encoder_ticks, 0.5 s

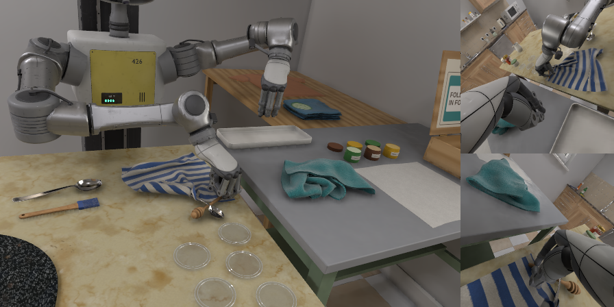R joints 81 26 -70 95 52 -73 62, 687 103 770, -1 0 -100, 90 44 0, 0, tips 18 42 124, 19 59 124, 7 48 67, -11 47 60. L joints 96 94 -74 127 104 -63 22, 541 300 931, -8 5 -100, -82 57 9, 0, tips 18 -46 133, 26 -56 136, 6 -55 134, -11 -55 131. Torso joints 465. Base. Camera 1307 -284 1245, -76 48 -44, 48 87 13
2968,2347,1254,3132,2643,1218,2754,0,18,42,124,19,59,124,7,48,67,-11,47,60,3139,3118,1211,3493,3231,1332,2296,0,18,-46,133,26,-56,136,6,-55,134,-11,-55,131,465,0,0,2048

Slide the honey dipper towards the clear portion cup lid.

2968,2347,1253,3133,2637,1217,2755,0,20,56,117,22,46,117,7,48,67,-11,47,60,3139,3118,1211,3493,3231,1332,2295,0,18,-48,132,25,-54,135,6,-55,134,-11,-55,131,465,0,0,2048
